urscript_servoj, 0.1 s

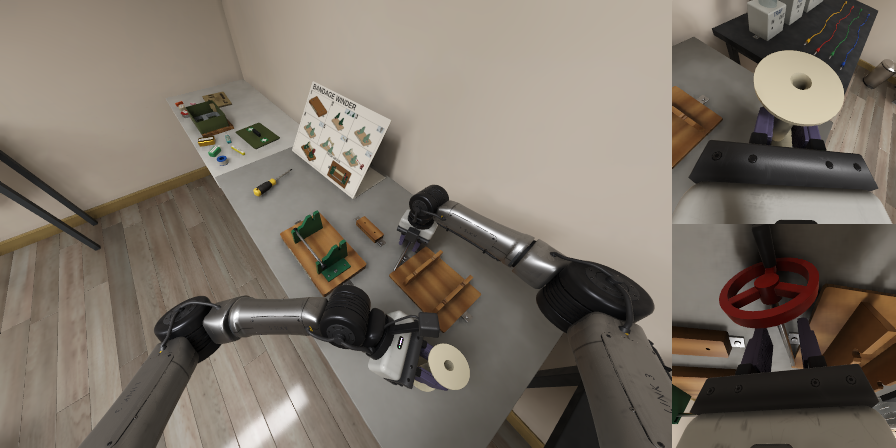R joints 74 34 -85 72 -97 83 72, 619 -239 37, -6 4 -100, -57 -82 0, 34. L joints 55 13 -73 120 -92 46 -25, 267 -165 195, -42 -84 -33, -90 44 0, 23. Torso joints 350. Base. Head -1 52. Camera 235 -1 632, 61 -1 -79, -1 -100 0
servoj([1.2979, 0.5938, -1.4912, 1.2494, -1.6992, 1.4530, 1.2621]) # right
rq_move(164) # right
servoj([0.9549, 0.2220, -1.2738, 2.1026, -1.5997, 0.8104, -0.4361]) # left
rq_move(191) # left
set_torso([0.350])
set_base([0.000, 0.000, 0.0000])
set_head([-0.0141, 0.9120])

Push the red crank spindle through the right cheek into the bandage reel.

servoj([1.2861, 0.5865, -1.4945, 1.2324, -1.7050, 1.4387, 1.2531]) # right
rq_move(255) # right
rq_move(207) # left
set_head([-0.0117, 0.9122])
